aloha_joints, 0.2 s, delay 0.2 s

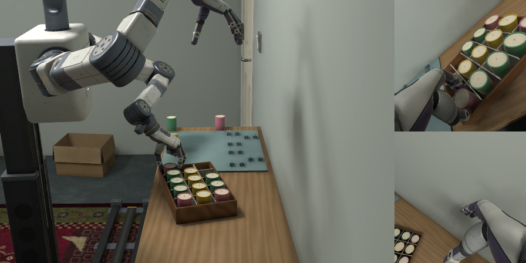R joints 112 52 -67 102 -97 103 -132, 519 -247 549, 0 0 -100, 100 0 0, 96, tips 15 -12 123, 21 106 124, 4 106 125, -13 107 122, -28 104 102. L joints 62 24 -105 124 17 -92 103, 378 11 70, 0 0 -100, -100 8 0, 42, tips 15 -17 124, 24 -74 126, 6 -73 126, -10 -42 56, -22 -42 51. Torso joints 783. Base. Camera 393 -1598 786, 5 94 -34, 100 -6 -2
[1.080, 0.412, -1.840, 2.172, 0.299, -1.612, 1.789, 0.43, 0.015, -0.017, 0.124, 0.024, -0.074, 0.126, 0.006, -0.073, 0.126, -0.010, -0.042, 0.056, -0.022, -0.042, 0.051, 1.948, 0.901, -1.164, 1.784, -1.695, 1.794, -2.307, 1.00, 0.015, -0.012, 0.123, 0.021, 0.106, 0.124, 0.004, 0.106, 0.125, -0.013, 0.107, 0.122, -0.028, 0.104, 0.102, 0.783, 0.000, 0.000, 0.000]

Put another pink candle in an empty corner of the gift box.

[1.115, 0.451, -1.790, 2.236, 0.357, -1.651, 1.770, 0.67, 0.015, -0.008, 0.124, 0.024, -0.086, 0.126, 0.006, -0.086, 0.125, -0.010, -0.041, 0.063, -0.021, -0.040, 0.056, 1.949, 0.900, -1.164, 1.785, -1.694, 1.795, -2.305, 1.00, 0.015, -0.012, 0.123, 0.021, 0.106, 0.124, 0.004, 0.106, 0.125, -0.013, 0.107, 0.122, -0.028, 0.104, 0.102, 0.783, 0.000, 0.000, 0.000]
